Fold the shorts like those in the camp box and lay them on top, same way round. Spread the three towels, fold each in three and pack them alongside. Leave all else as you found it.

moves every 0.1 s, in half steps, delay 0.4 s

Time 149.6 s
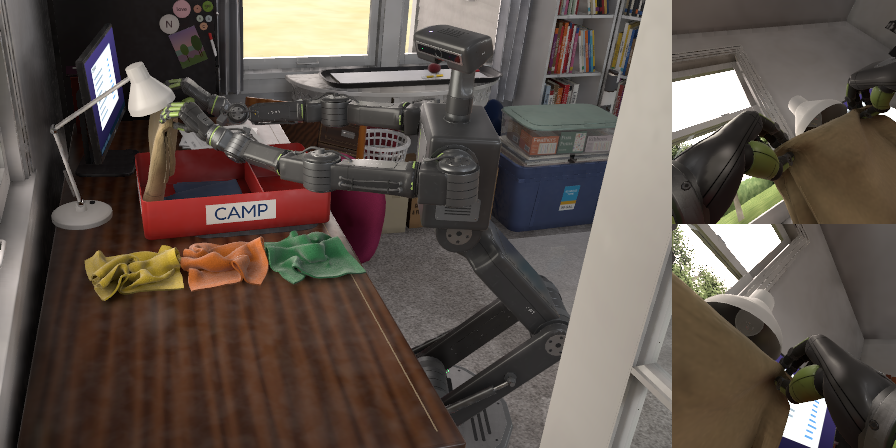C527 R378656755406533503467405501002t516541623i522559626m504559626r487553622l472555609e507660758 L392656707411533532530595488003t518459622i522440625m504441625r487444622l473443609e498658636

hold
hold
hold
hold
hold
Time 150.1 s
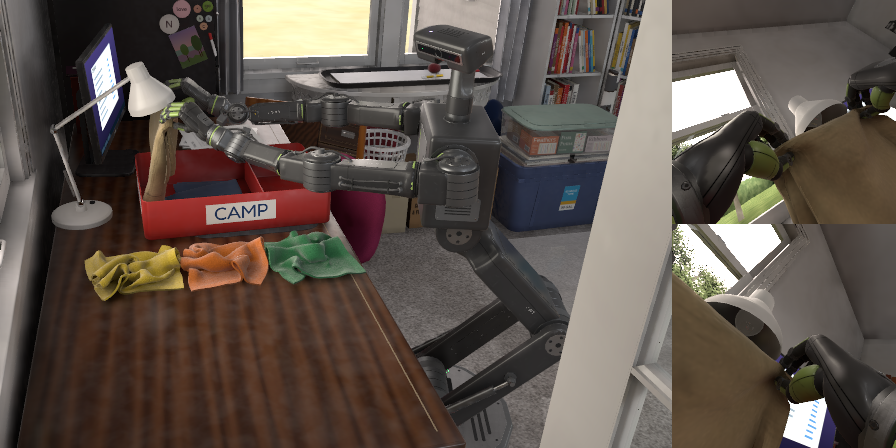C527 R378656755406533503467405501002t516541623i522559626m504559626r487553622l472555609e507660758 L392656707411533532530595488003t518459622i522440625m504441625r487444622l473443609e498658636

hold
R508504497501500498500 L509506495501496498500
R510514498500498496500 L511516496500494496500
R514528498499494493500 L513528495499492493500
R517536497501492489500 L517534497498490490500
R521540499501492487500 L521538499497490488500
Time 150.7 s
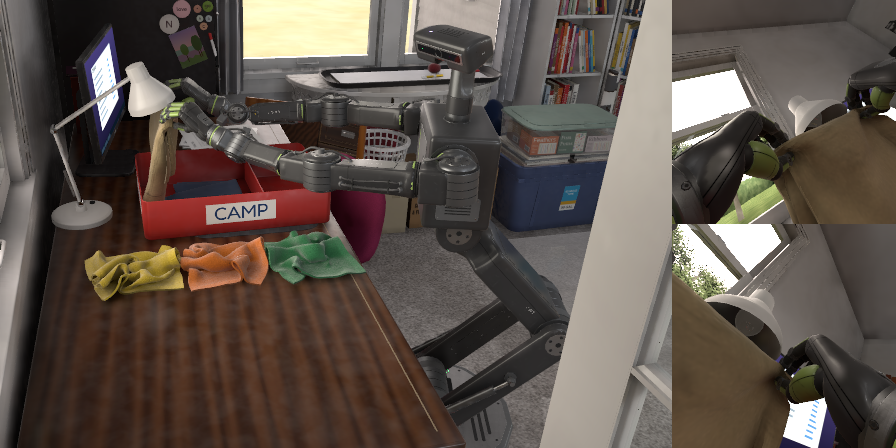C527 R378656755406533503467405501002t516541623i522559626m504559626r487553622l472555609e507660759 L392656707411533532531595488003t518459622i522440625m504441625r487444622l473443609e498658636

R524538500500492485500 L523536498495490487500
R527536499500492485500 L525536498496490485500
R527536499500492485500 L524538500496490485500
R525540498501492483500 L522538501496490485500
R521540497501492483500 L520538500499492484500e504508511
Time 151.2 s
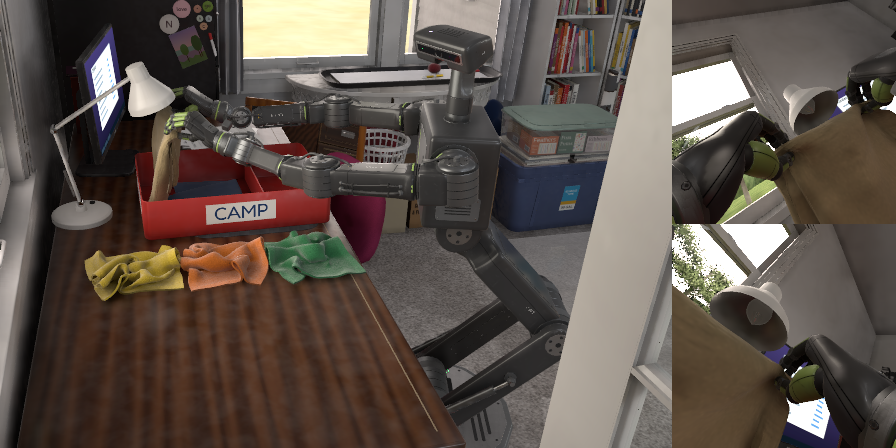C527 R381665755408540499460408499002t516541623i522559626m504559626r487553622l472555609e509662763 L395665707412540525539592489003t518459622i522440625m504441625r487444622l473443609e498661635

R520540496501494483500 L518538499499494484500e503506508
R521538499503494484500 L518538499496494485500e505508509
R524534500504494482500 L522534504497494483500e506510511
R530526503502494481500 L526528506498494481500e504504511
R536522503502494481500 L533526509498494481500
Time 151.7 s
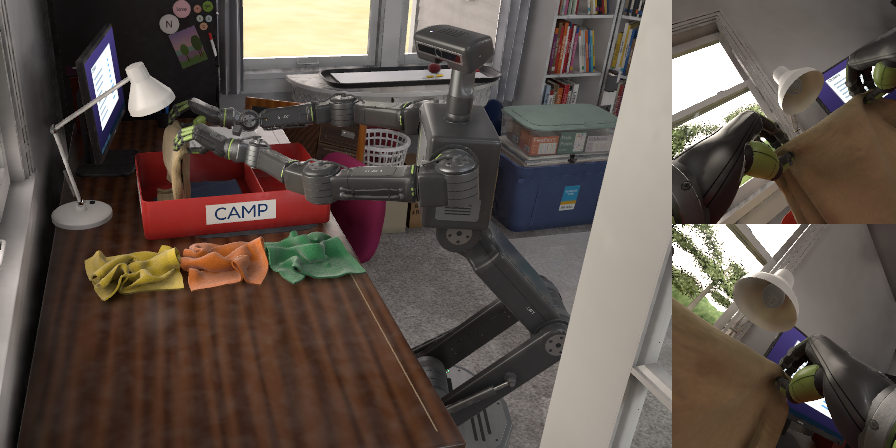C527 R386676756415553492448415495002t516541623i522559625m504559626r487553622l472555609e514663769 L400676707417553516552585490003t518459622i522440625m504441625r487444622l473443609e498664634

R540522503502494481500 L538522509498494481500
R542520504504496482500 L540522510498494481500
R540520503505496480500 L537524511497494479500
R538522504504496478500 L535524510497496479500
R536526503504496478500 L533524509499498479500
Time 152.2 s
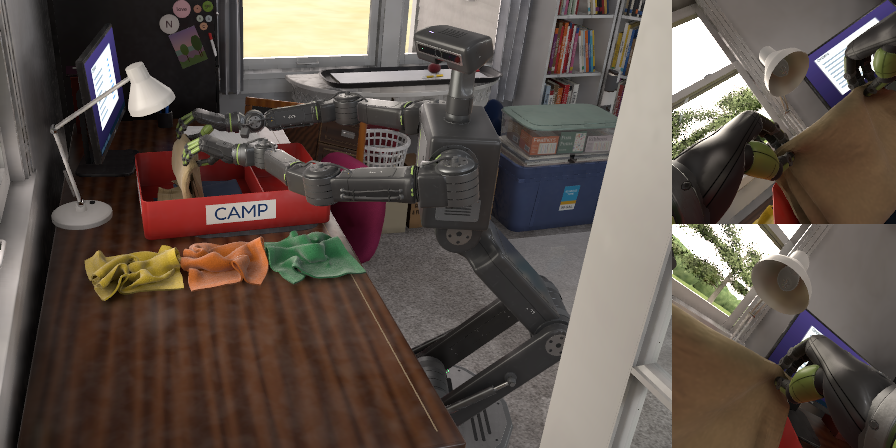C527 R392687757426566489435425490002t516541623i522558625m504559626r487553622l472555609e518662774 L406686708426566510566575492003t518459623i522440625m504441625r487444622l473443609e499666636

R535526505506496478500e509476509 L532526508499498478500e505504509
R535524505506496478500e505472504 L532526508499498478500e506498511
R535524505504496478500 L533524509499498479500
R532522506503498479500 L533524509497498479500
R534526507506498478500 L533528509498500477500e506500516
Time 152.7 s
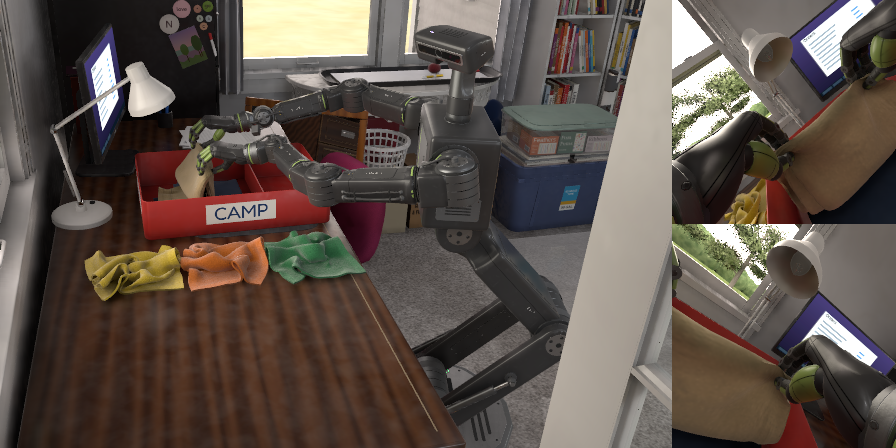C527 R402694760440579489422439485002t516541623i522558625m504558626r487553622l472555609e522652780 L416694711439579505579561493003t518459623i522440625m504441625r487444622l473443609e500668638

R534524507506498478500 L533526509499500479500e504490511
R534524507505498480500 L533524509499500479500e505492513
R532524506505498480500 L532524508499500479500e508504517
R528518506503500484500e498488495 L526520506499500484500e508502512
R521512503503500488500 L520514505501500489500e505500509
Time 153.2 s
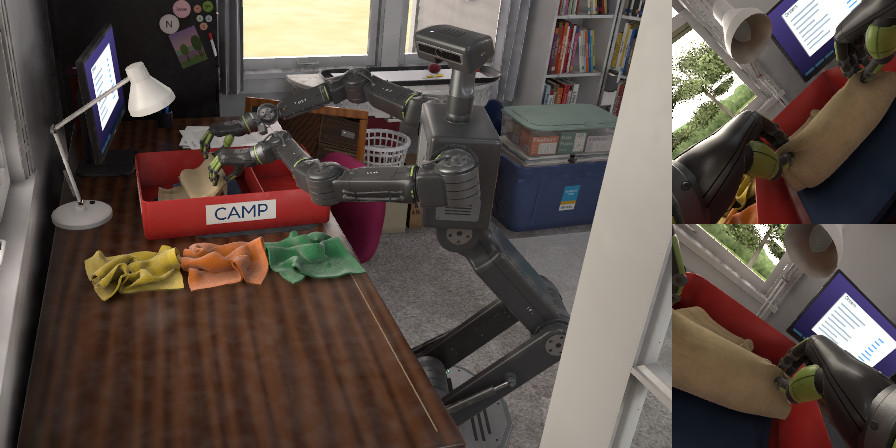C527 R412703763459591491411458480002t516541623i522558625m504558625r487553622l472555609e524644781 L426703715459591503591541493003t518459623i522441625m504441625r487444622l473443609e501667641

R512504499 L513504501501500494500e504500506
Le504502506
hold
hold
hold
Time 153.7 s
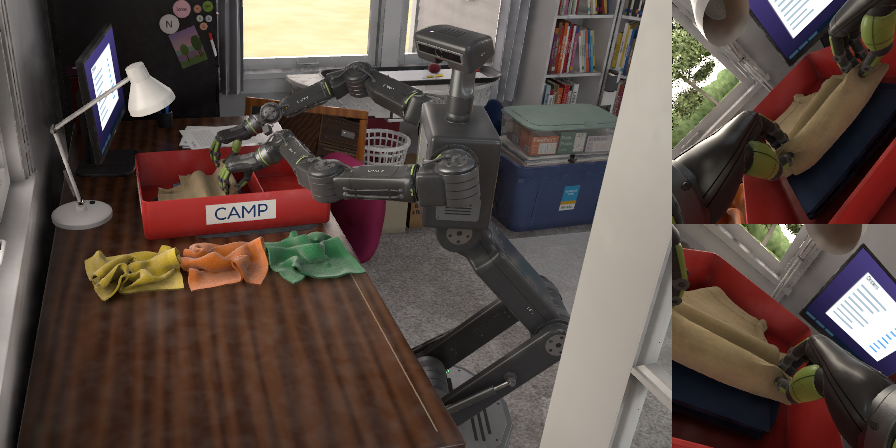C527 R419709765473596494406472479002t516541623i522558625m504558625r487553622l472555609e524640781 L433709717472596502596528493003t518459623i522441625m504441625r487444622l473443609e502667643

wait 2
R509498500502500496500 L507500499501500498500
R514500502501500494500 L513502501500500496500
R519502502502500492500 L521504503499498493500
R526506506502500490500 L526506506500498491500e503494512
R528508506502500490500 L526508506501498489500e501486512
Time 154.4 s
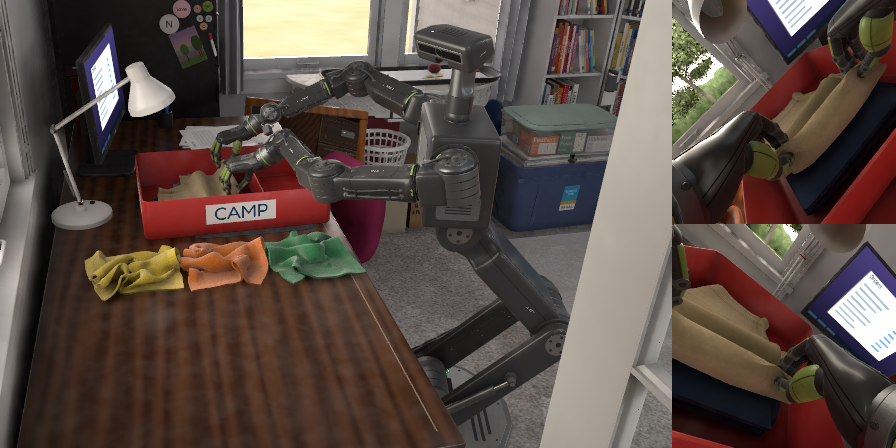C527 R420710765474596494406473478002t516541623i522558625m504558625r487553622l472555609e524640781 L434710717473596502596527493003t518459623i522441625m504441625r487444622l473443609e502668643

R526506506502500490500 L524506505499498488500
R522506504502500492500 L522504504500500491500
R516502503503500495500 L516502503501500494500
R511500501502500496500 L509500500
hold
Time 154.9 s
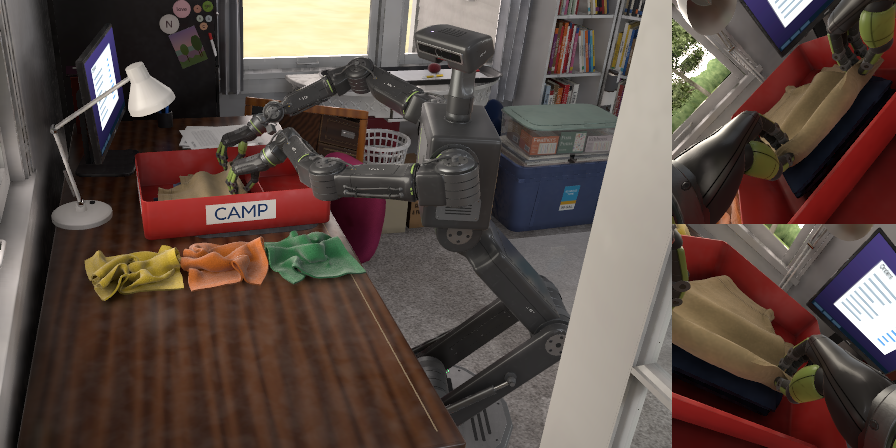C527 R425712767481598496404480478002t516541623i522558625m504558625r487553622l472555609e525638781 L439712719480598501598520495003t517459623i522441625m504441624r487444622l473443609e502666644

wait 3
Rt501515494i499490497m500495498r500501500l500501500 Lt500487495i499509497m500503499l500499500
Rt500504498i499497498m500501499r500506500l500506500 Lt499497499i499502499m500498500r500495500l500495500
Rt499491501i499506500m500507500r500511500l500508500 Lt498509501i499495500m500493500r501491500l500493500
Rt499487501i499509500m500508500r500509499l500511500 Lt498513502i500493501m500492501r501489500l500493500
Rt500486501i500509500m500508500r500509500 Lt498514501i500493501m500493501l500492500
Rt500492500i500505500m500504500l500507500 Lt499509501m500497501r500496500
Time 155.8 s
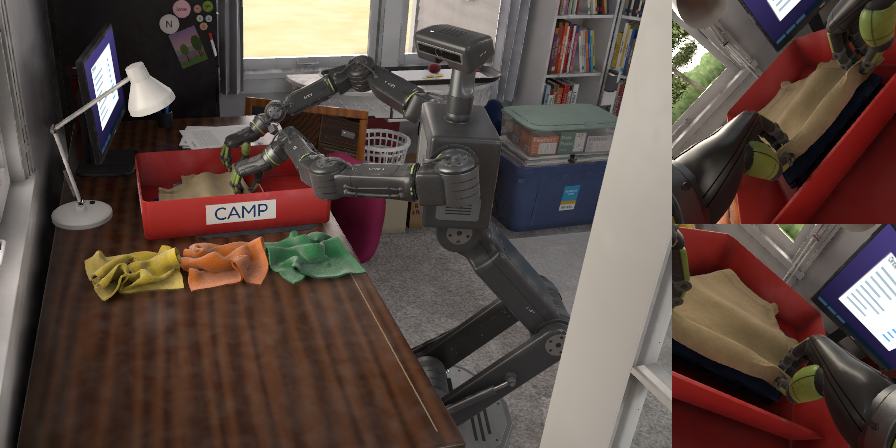C527 R428713767485599497404484478003t516540623i522558625m504558625r487554622l472555609e526636782 L441713719484599501599516495004t517460623i521441625m504441624r487444622l473443609e503666645

Rt500497500i500501500m500501500 Lt499503500i500499500
Lt500499500
R502496496t500493500i500507500m500507500r500508500l500508500 Lt500506500i500493500m500493500r500493500l500492500
R502494496 L503494497
R503492497t500492500i500509500m500509500r500509500l500509500 Lt500508500i500492500m500492500r500491500l500491500
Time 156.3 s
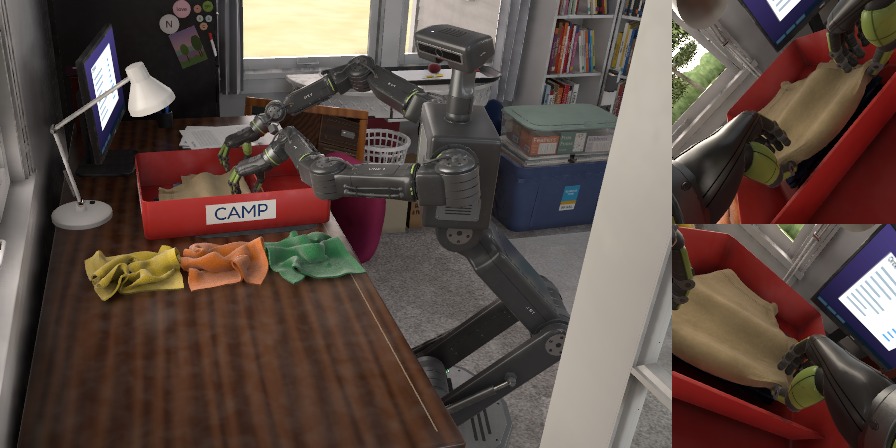C527 R428713767485599497404484478026t515526624i521567625m504567625r487566621l472568609e526636782 L442713720484599501599516495027t515475625i521432626m504433626r488433622l472432609e503666645

R503490497 L503492499
R503490497 L503492499
R503488497 L503490497
R505486498 L503486497t500501500
R504482500 L503482497
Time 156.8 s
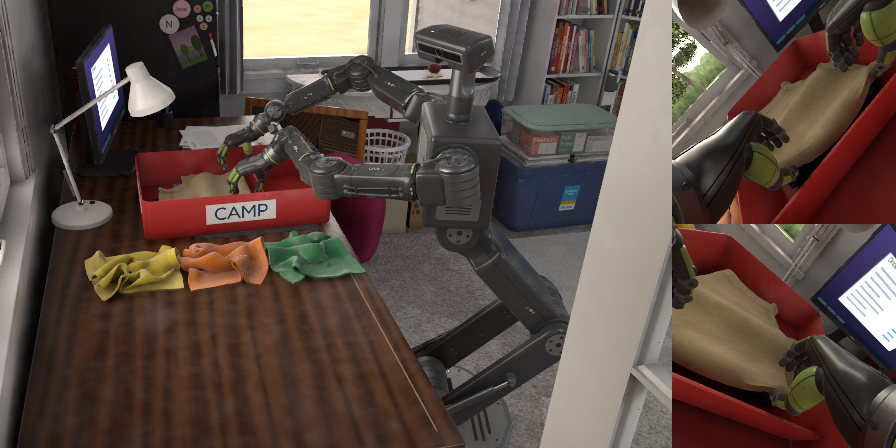C527 R428712767485599497404484478042t515519624i521575625m504575625r487576622l472578610e526636782 L442712719484599501599516495041t515481625i521425626m504425626r488424622l472422610e503666645

R504476500 L505476498
R505468498 L505470498
R505462498 L505464498e497476507
R505456498 L505456498e496462505
R505450498 L503450499e497458505
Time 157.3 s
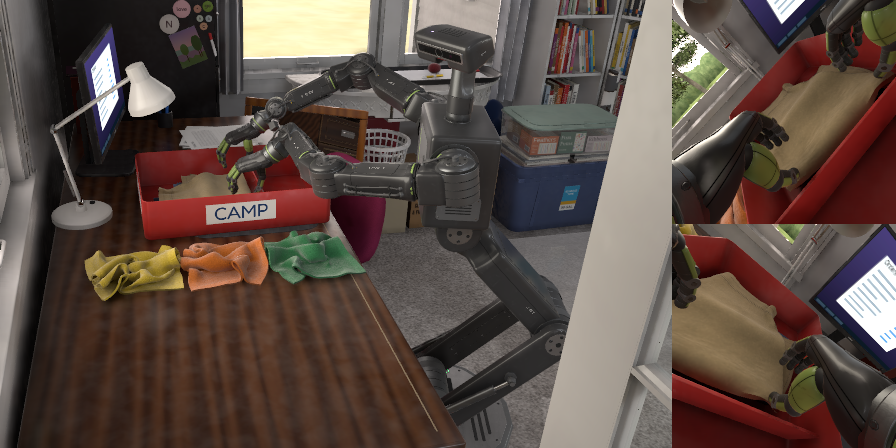C527 R428710767485599496404484478045t515517624i521577625m504577625r487577622l472579610e527635782 L442710720484599501599516495044t515483625i521424626m504424626r488422622l472421610e502665645

R503442497 L503444499
R503442497 L503444497
R502446496e503488499 L503446497e502458505
R502460496e503490499 L502460496e504460506
R503480499 L502480496
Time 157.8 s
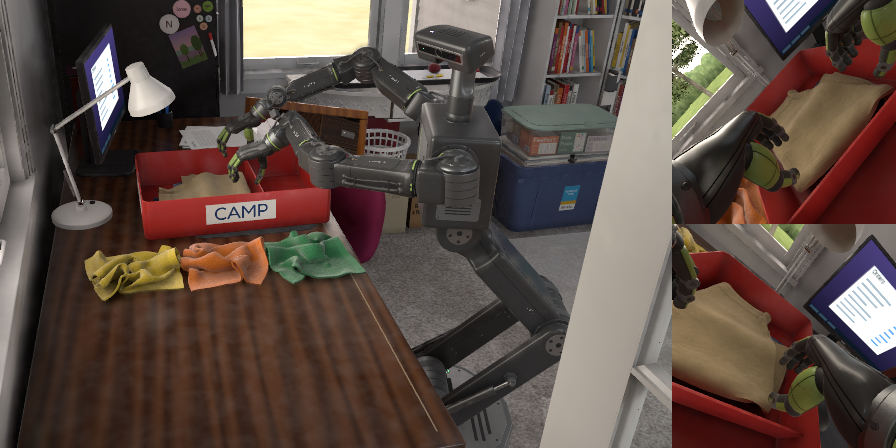C527 R429700768485599496404484478045t515517624i521577625m504577625r487577622l472579610e530629782 L442700720484599501599516495044t515483625i521424626m504424626r488422622l472421610e501658645

hold
hold
hold
hold
B500501500
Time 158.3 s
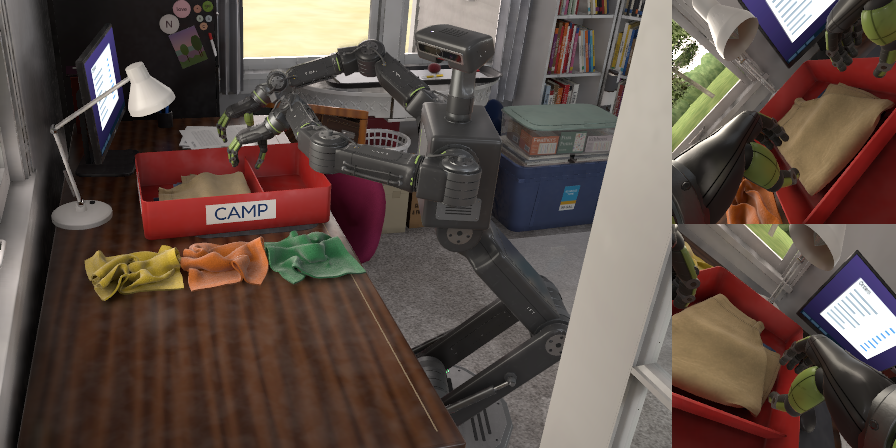C527 R429689768485599497404484478045t515517624i521577625m504577625r487577622l472579610e532625782 L443689720484599501599516495044t515483625i521424626m504424626r488422622l472421610e501649645

B496506497
B490516493
B483527488
B477537484
B472545481
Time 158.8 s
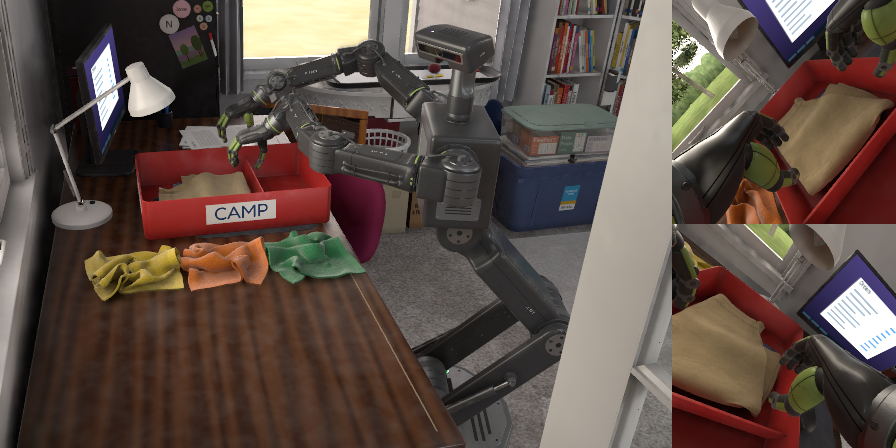C527 R429689768485599496404484478045t515517624i521577625m504577625r487577622l472579610e532625782 L443689720484599501599516495044t515483625i521424626m504424626r488422622l472421610e501649645

L504496495500500500500 B468551478
B467554476
B468553477
B470550478
B472545480
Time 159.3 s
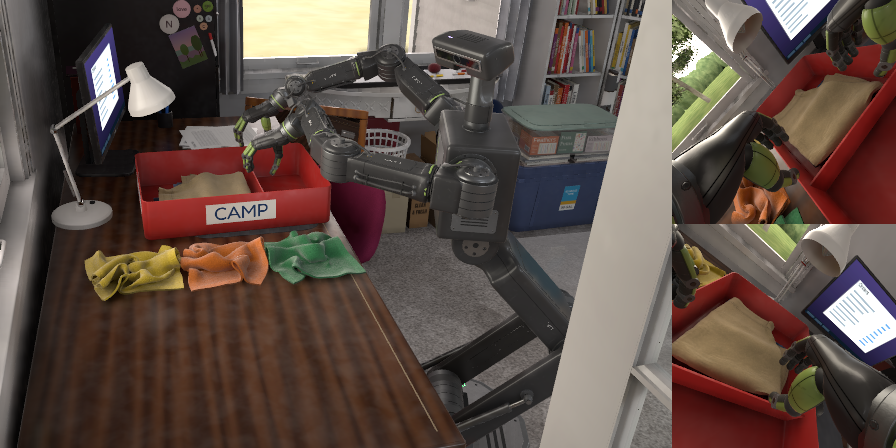C527 R445689757484599497403484483045t515517624i521577625m504577625r487577622l472579610e546624768 L456689708484599502598516489044t515483625i521424626m504424626r488422622l472421610e508649632

B477537484
B483527488
B490516493
hold
hold
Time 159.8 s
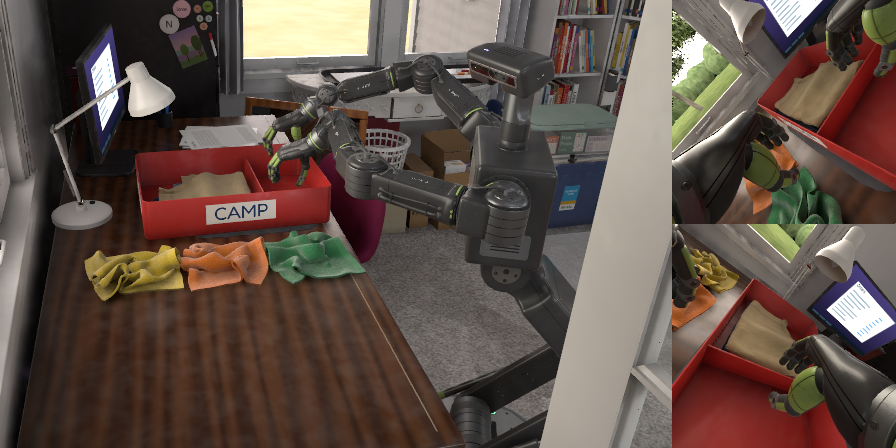C527 R470689739484599499402484492045t515517624i521577625m504577625r487577622l472579610e573625739 L476689690485599503597516481044t515483625i521424626m504424626r488422622l472421610e524649608

hold
hold
hold
hold
hold
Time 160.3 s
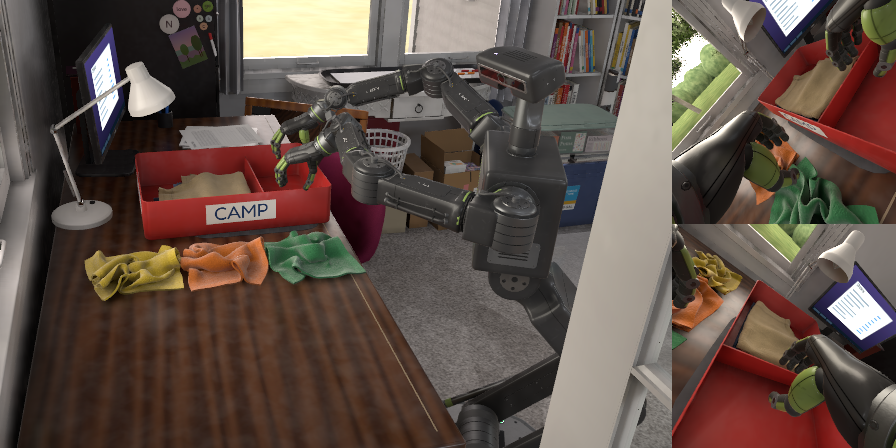C527 R472690738485599499401485493045t515517624i521577625m504577625r487577622l472579610e576625736 L478690688485599503597515480044t515483625i521424626m504424626r488422622l472421610e525649605

hold
hold
hold
L501496483500504500500t500503500i500497500m500497500r500498500l500497500
L498496466500510500500
